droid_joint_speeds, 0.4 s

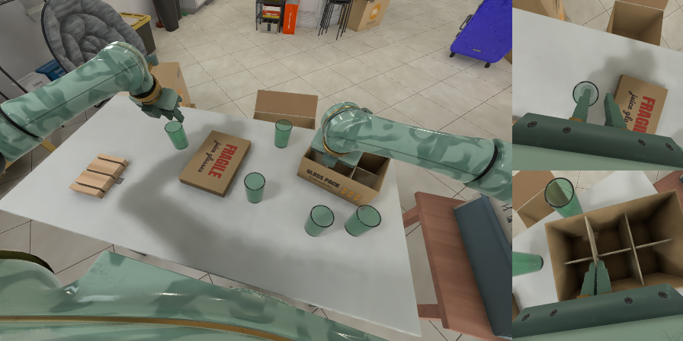R joints 83 24 -92 99 83 -106 -50, 537 -99 886, 40 -14 -90, -32 -95 1, 1. L joints 55 63 -45 104 89 -95 -119, 539 379 931, 38 0 -92, 0 -100 0, 26. Torso joints 308. Base. Head 15 56. Camera 147 19 1332, 55 15 -82, 26 -97 0

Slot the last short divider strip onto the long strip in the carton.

[-0.09, -0.02, -0.03, -0.07, -0.14, 0.10, -0.05, 1.00, 0.00, 0.00, 0.00, 0.00, 0.00, 0.00, 0.00, 0.77, 0.000, 0.000, 0.000, 0.000, 0.00, 0.00]
